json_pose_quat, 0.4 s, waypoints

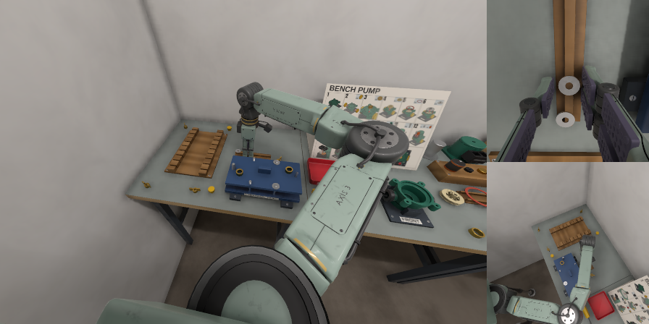R 749 75 29, 0 0 -100, -100 0 0, 30. Base. Camera 234 13 520, 66 11 -74, 16 -99 0
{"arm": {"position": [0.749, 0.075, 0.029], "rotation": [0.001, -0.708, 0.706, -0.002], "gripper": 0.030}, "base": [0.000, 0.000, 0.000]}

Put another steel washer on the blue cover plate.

{"arm": {"position": [0.749, 0.075, 0.030], "rotation": [-0.001, -0.711, 0.703, -0.002], "gripper": 0.015}}
